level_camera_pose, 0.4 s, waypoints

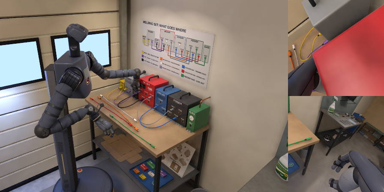R -211 953 1332, 16 98 10, 86 -9 -50, 23, tips 15 28 124, 24 66 126, 6 66 125, -10 41 66, -22 39 60. L -27 997 2136, 34 91 -25, 58 -41 -70, 10, tips 13 -35 124, 23 -59 126, 7 -60 126, -10 -43 56, -22 -42 50. Base. Camera 1938, 1 44 90, 100 -3 0
R447738583516598510586491450023t500500500i500500500m500500500r500500500l500500500 L493749784534591475558459430010t500500500i500500500m500500500r500500500l500500500 B500500500

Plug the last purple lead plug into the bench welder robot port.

Rr500500498 L497749785536590475558458430000t508465484i497517493m499518491r500501500l501502501
